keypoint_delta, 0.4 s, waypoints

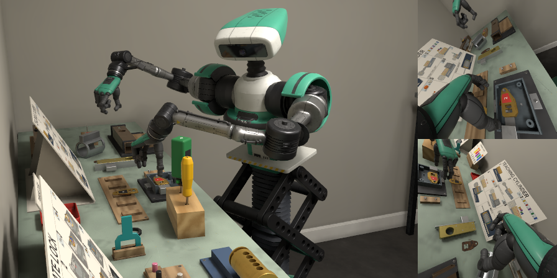R -366 397 1843, -1 100 0, -42 -1 -91, 30, tips 16 16 107, 16 78 108, 6 44 74, -10 41 66, -22 39 59. L -189 500 1510, -3 100 5, 66 6 -75, 82, tips 16 2 124, 24 -95 125, 6 -95 125, -10 -41 62, -22 -40 56. Base. Camera 577, 0 26 97, 100 1 0

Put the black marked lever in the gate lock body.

R500500500498501497502501505t500500500i500500500m500500500r500500500l500500499 L467498482532500537464502451t499500500i500500500m500500500r500500503l501500503 B500500500
